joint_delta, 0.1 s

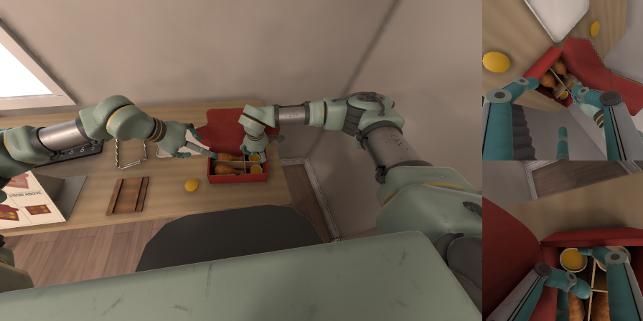R joints 77 27 -99 100 -148 101 88, 513 -132 57, 18 -15 -97, -73 65 -24, 51, tips 0 29 102, 30 18 147, -32 18 147. L joints 76 48 -82 124 -129 71 45, 470 89 189, 29 -50 -82, 91 -12 39, 88, tips 0 25 147, 44 -25 147, -70 -41 146. Torso joints 458. Base. Head -8 56. Camera 96 -8 631, 55 -7 -83, -13 -99 0

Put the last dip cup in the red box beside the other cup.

R519500499511508519495504t500500501i503499501m498503501 L500500500501499500501501t500500500i501501500m500500500 B500500500 E501500
